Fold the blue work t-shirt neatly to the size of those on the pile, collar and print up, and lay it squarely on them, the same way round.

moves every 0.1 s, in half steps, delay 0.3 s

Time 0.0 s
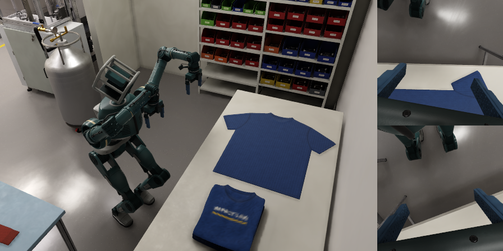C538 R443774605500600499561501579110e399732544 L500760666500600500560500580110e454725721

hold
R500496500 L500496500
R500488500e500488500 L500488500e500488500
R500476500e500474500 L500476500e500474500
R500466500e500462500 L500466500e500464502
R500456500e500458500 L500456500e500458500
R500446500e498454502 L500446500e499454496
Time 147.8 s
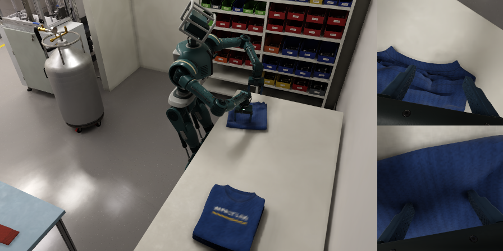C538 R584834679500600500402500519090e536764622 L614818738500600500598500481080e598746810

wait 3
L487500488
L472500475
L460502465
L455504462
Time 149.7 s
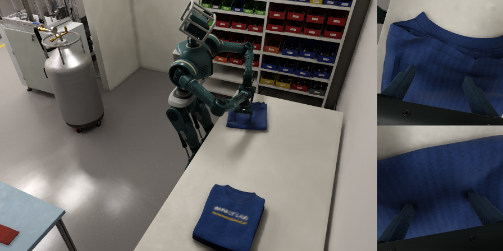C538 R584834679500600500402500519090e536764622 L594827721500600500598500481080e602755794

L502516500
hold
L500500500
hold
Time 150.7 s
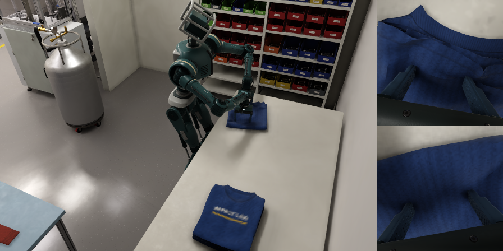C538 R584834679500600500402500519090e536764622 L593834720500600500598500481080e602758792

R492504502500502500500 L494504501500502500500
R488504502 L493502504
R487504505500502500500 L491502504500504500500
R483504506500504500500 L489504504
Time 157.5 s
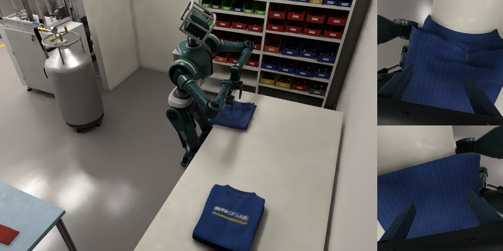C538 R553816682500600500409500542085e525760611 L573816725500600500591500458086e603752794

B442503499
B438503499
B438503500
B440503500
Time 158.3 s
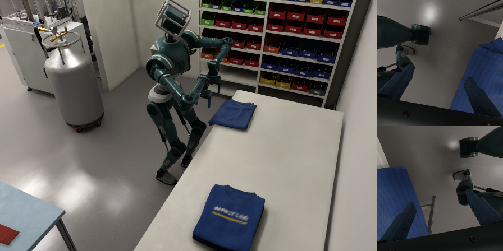C538 R516816701500600500409500542085e488760630 L535816745500600500591500458086e566752813

hold
hold
hold
R500500500
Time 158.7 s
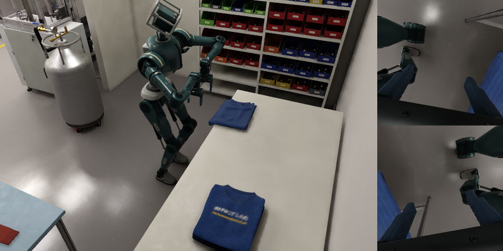C538 R501816709500600500409501542085e474760637 L521816752500600499591499458086e552752820

hold
hold
hold
R505504495496500493500 L507504496496500493500
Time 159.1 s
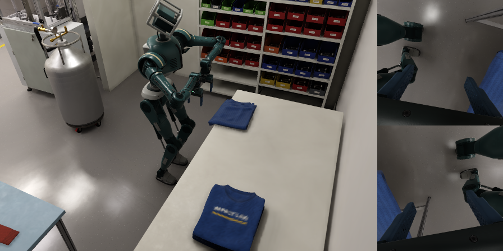C538 R502816708500600500409500542085e474760637 L522816752500600500591500458086e552752820

R510506490493500487503 L513506493493500487503
R514508489492500483500 L514508491492500483503
R516508489492500481503 L518508490492500481500
R516510487490500480500 L518508490492500479500
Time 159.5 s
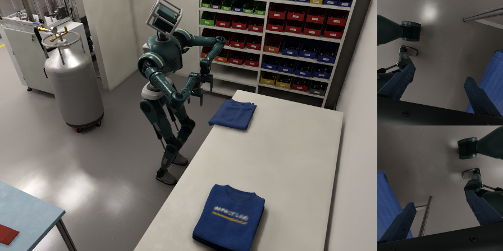C538 R502816708504600498409504542085e474760637 L523816751504600498591496458086e552752820

R515510485490500480500 L518510490490500480500
R516510487489500478500 L518512490489500478500
R516512487489500476503 L520512490489498476504
R516514487489498476500 L520512490489500476500
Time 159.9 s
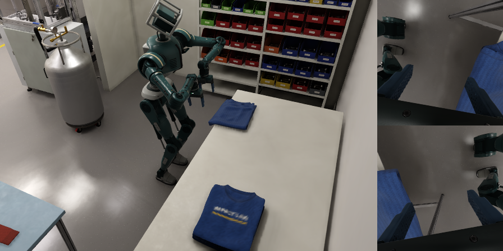C538 R506818705517598492411519541089e473761637 L526818749517598492589481459089e552753820

R515514485489500476500 L519512492489500476500
R516514487487500474500 L519514492488500474500
R514514487486500472503 L518516490488500472500
R514514487486500472500 L518516490488500472500
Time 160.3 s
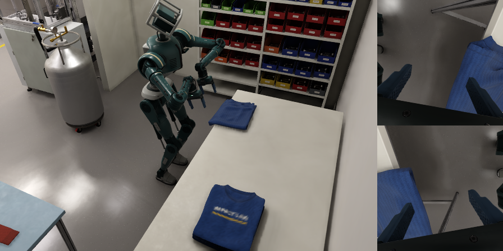C538 R509820702532594485415535539092e472762637 L530820747532594485585465461093e551756819

R512516489488500472500 L516516490486500472503e495522487
R510516490486500472500 L515514493486498472500
R510516490486500472500e505518513 L515516493488500472503
R510516490486500472500 L513516493488500472500
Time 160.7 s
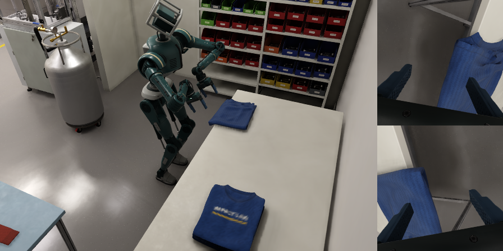C538 R512823700550583477424555535095e471766638 L534823745550584477576445465093e550762817

R511518492486498472503 L513518493488500470500
R509518492486498472500 L513518493486500472500
R509518492488500472500e489532515 L513516493486500472500e481536496
R507518493488500474500e479540515 L511516494488500474500e474542503
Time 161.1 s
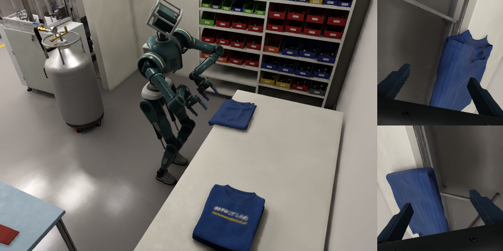C538 R514827697567567469439574528095e472770641 L537827744568567469561426472097e548767815

R505518495489500476500e472542514 L507518496488500474503e471544508
R505516495489500476500e470542512 L507516496489500476500e469542510
R505514495489500476500e468538513 L507516496489500478500e469540510
R503514495489500478500e468536513 L507514496489500478500e469538510
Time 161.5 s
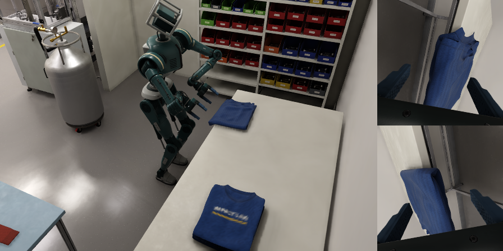C538 R516831696579549464456587521098e470777644 L540831742579549464544413480097e544775813

R503514495490498480500e470532512 L505514497489500478500e469534508
R504514497490498482500e470530514 L504514499492500481500e474528503
R502512498490500484500e472528514 L502512500492500483500e478522502
R500508500e482518510 Le486514501
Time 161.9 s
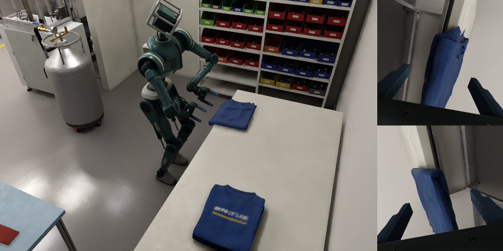C538 R517834695586533461470594515098e463786647 L541834741586533461531406486100e538784815

R500502500499500496500 L500502500499500496500
L502500500
hold
hold
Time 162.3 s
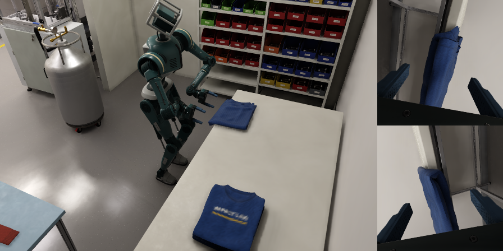C538 R518836695589521459481598509098e458791650 L541836741589521459519402492100e533789816

hold
hold
L502500502
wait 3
R507500496 L505500497
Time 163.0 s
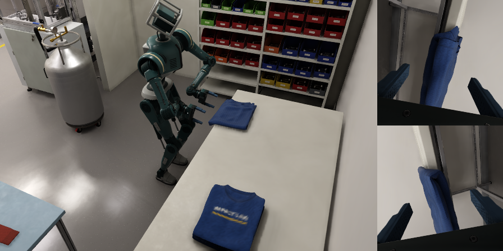C538 R517836694589521459481598509098e457791650 L542836741589521459519402491100e533789816

R515502493e493502497 L513500493
R521502492e489502496 L520500490
R524500489e493500495 L526500487
R528500486 L529500484
R532502485 L531500483
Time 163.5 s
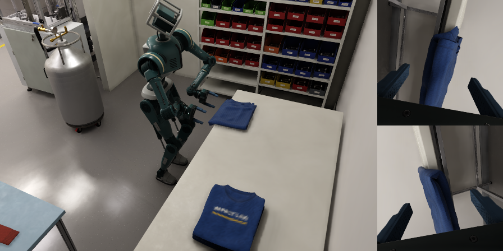C538 R519836694589521459481598509098e457791649 L543836741589521459519402491100e534788816

R534500485 L533500483
R536500486 L533500483
R536500486 L531500483
R534500485 L531500483
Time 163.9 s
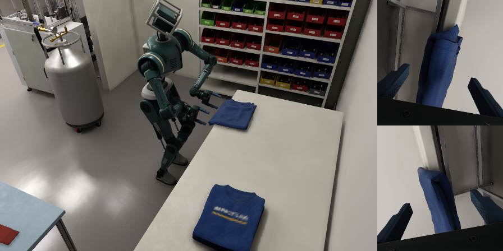C538 R525836691589521459481598509098e457790649 L549836738589521459519402491100e535787815

R530500486 L529500484
R526500488 L526500487
R523500491 L522502489e508492490
R517500494 L517500492
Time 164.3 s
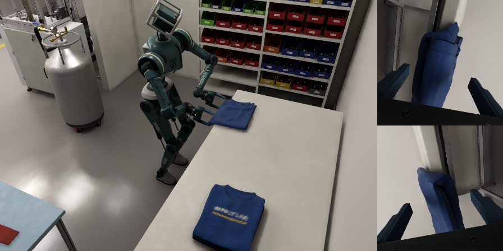C538 R532836688589521459481598509098e459789648 L556836734589521459519402491100e537785813

R509500496 L509500494
hold
L500500500
R500500500
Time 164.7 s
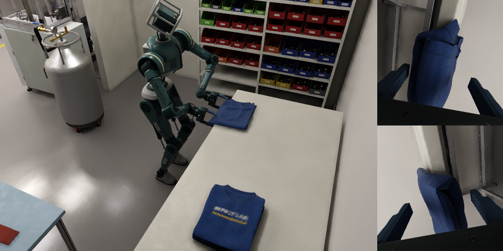C538 R537836686589521459481598509098e461788648 L561836731589521459519402491100e538784812

R500500500500500500493 L500500500500500500493
hold
R500500500500500500495 L500500500500500500493
hold
R500500500500500500493 L500500500500500500493
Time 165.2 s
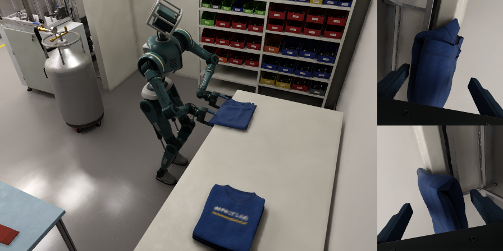C538 R538836686589521459481598509094e461788648 L561836731589521459519402491096e538784811

hold
R500500500500500500496 L500498500500500500496
hold
hold
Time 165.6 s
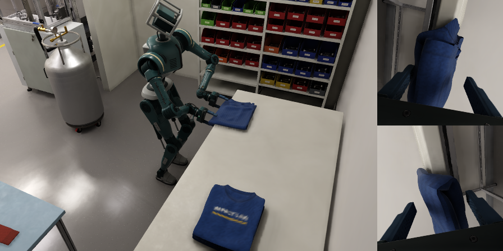C538 R538836686589521459481598509081e461788648 L561836731589521459519402491082e538784811

R500498500500500500493 L500500500500500500493
hold
R500500500500500500496 L500500500500500500496
R500500500
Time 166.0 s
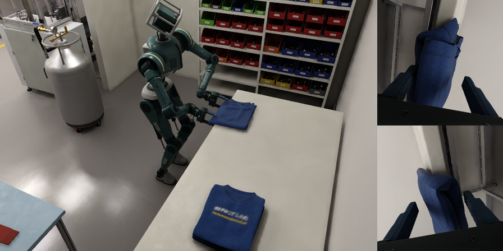C538 R538836686589521459481598509077e461788648 L561836731589521459519402491078e538784811

R500500500500500500493 L500500500500500500493
hold
R500500500500500500496 L500500500500500500496
hold
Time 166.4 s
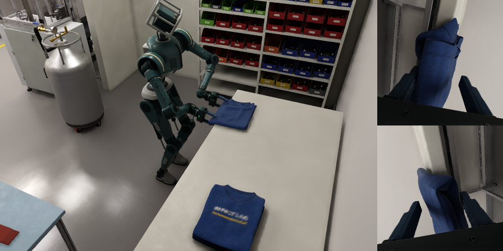C538 R538836686589521459481598509066e461788648 L561836731589521459519402491066e538784811

R500500500500500500493 L500500500500500500493
hold
R500498500500500500497 L500498500500500500496
hold
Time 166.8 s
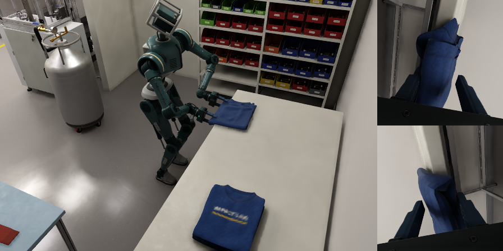C538 R538836686589521459481598509055e461788648 L561836731589521459519402491055e538784811

R500500500500500500497
hold
R500500500500500500493 L500500500500500500493
hold
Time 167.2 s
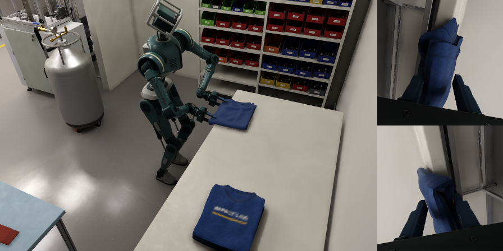C538 R538836686589521459481598509045e461788648 L561836731589521459519402491044e538784812

R500500500500500500497 L500500500500500500496
hold
R500500500
hold
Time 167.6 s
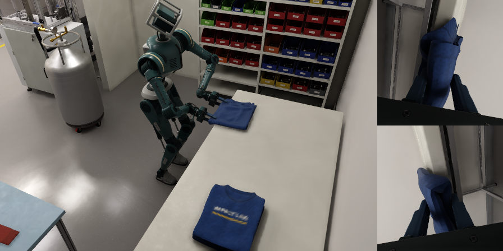C538 R538836686589521459481598509035e461788648 L561836731589521459519402491037e538784812

R500500500500500500493 L500500500500500500493
hold
R500498500500500500497 L500500500500500500496
hold
R500500500
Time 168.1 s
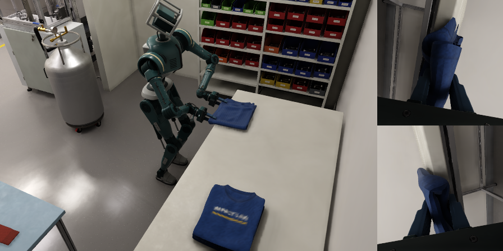C538 R538836686589521459481598509025e461788648 L561836731589521459519402491026e538784812

hold
R500500500500500500493 L500500500500500500493
hold
R500500500500500500495 L500498500500500500495
